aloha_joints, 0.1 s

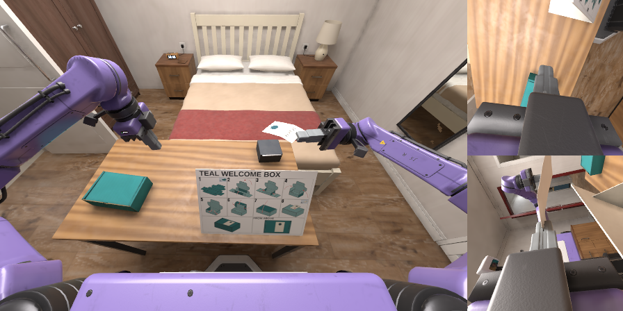R joints 95 76 76 99 27 -85 16, 467 -207 375, -9 100 0, 0 0 -100, 0. L joints 99 65 103 113 -30 -126 6, 448 242 357, 3 -14 -99, -100 0 -4, 0. Torso joints 788. Base. Head 0 52. Camera 125 -1 717, 62 0 -79, 0 -100 0
[1.725, 1.131, 1.805, 1.970, -0.524, -2.193, 0.096, 0.00, 1.665, 1.320, 1.330, 1.737, 0.476, -1.481, 0.271, 0.00, 0.788, 0.000, 0.000, 0.000, -0.001, 0.907]

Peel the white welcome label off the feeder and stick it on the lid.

[1.725, 1.133, 1.806, 1.972, -0.524, -2.192, 0.096, 0.00, 1.667, 1.320, 1.331, 1.738, 0.475, -1.479, 0.272, 0.00, 0.788, 0.000, 0.000, 0.092, 0.001, 0.907]
